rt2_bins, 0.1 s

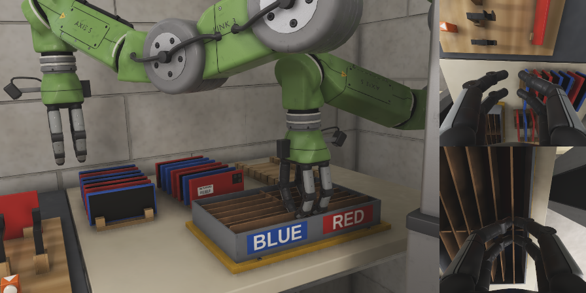R 184 13 60, -1 0 -100, -98 21 1, 0, tips 18 -6 146, 18 7 146, -18 7 146, -18 -6 146. L 470 332 175, 0 0 -100, 98 -21 0, 16, tips 18 16 147, 18 -16 146, -18 -16 146, -18 16 146. Base. Camera -255 531 317, 78 -59 -20, -61 -79 -4

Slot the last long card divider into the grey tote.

0 128 128 128 128 128 128 255 128 127 129 128 129 129 128 129 129 128 127 129 129 125 126 128 128 128 222 128 128 128 128 128 128 128 128 128 128 128 128 128 128 128
